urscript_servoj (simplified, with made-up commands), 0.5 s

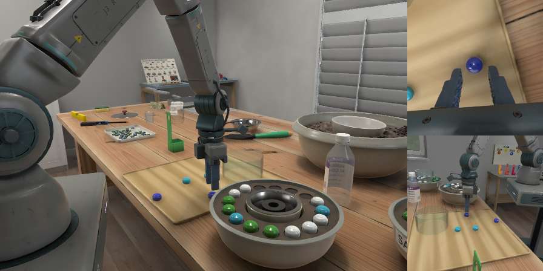R joints -32 41 6 111 -9 28 42, 438 288 52, 0 0 -100, 6 -100 0, 34. Torso joints 437. Camera 235 -447 398, 23 94 -27, 97 -25 -2
servoj([-0.5651, 0.7225, 0.1092, 1.9409, -0.1594, 0.4848, 0.7310])
rq_move(177)
set_torso([0.437])

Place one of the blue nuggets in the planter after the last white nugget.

servoj([-0.5765, 0.7551, 0.0978, 1.9335, -0.1541, 0.4575, 0.7503])
